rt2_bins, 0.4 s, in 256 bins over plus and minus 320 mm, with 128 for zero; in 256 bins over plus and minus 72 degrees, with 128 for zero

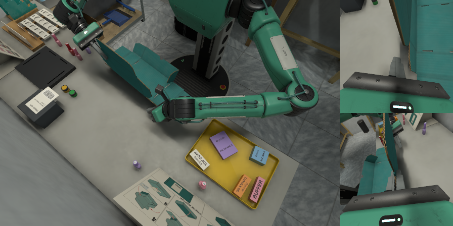R 594 -90 175, -4 82 -56, 100 -1 -9, 2. L 617 167 49, 19 -70 -69, -96 2 -29, 0. Base. Camera 833 481 752, -33 -31 -89, -67 74 -1

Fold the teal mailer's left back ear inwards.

0 128 128 128 128 128 128 255 110 126 126 152 95 115 255 128 128 128
